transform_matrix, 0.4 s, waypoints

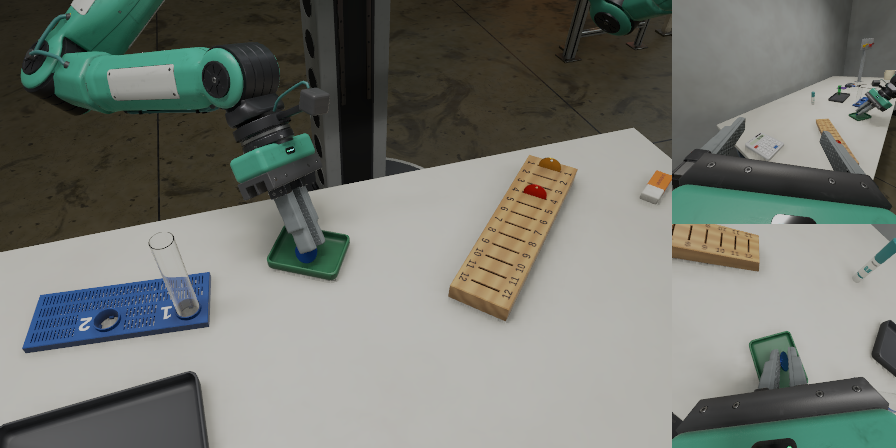R 563 -311 33, 63 13 -76, 61 -70 38, 12. L 608 260 242, 62 -78 -10, -77 -58 -27, 110. Camera 998 -418 485, -68 22 -69, 35 94 -4
right matrix: 0.484 0.607 0.631 0.563 0.702 -0.700 0.135 -0.311 0.523 0.377 -0.764 0.033; gripper: 0.012
left matrix: -0.154 -0.766 0.624 0.608 -0.248 -0.581 -0.775 0.260 0.957 -0.274 -0.100 0.242; gripper: 0.110

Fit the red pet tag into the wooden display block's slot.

right matrix: 0.485 0.606 0.631 0.553 0.700 -0.701 0.135 -0.299 0.524 0.376 -0.764 0.044
left matrix: -0.155 -0.766 0.624 0.608 -0.247 -0.581 -0.775 0.260 0.956 -0.275 -0.099 0.242
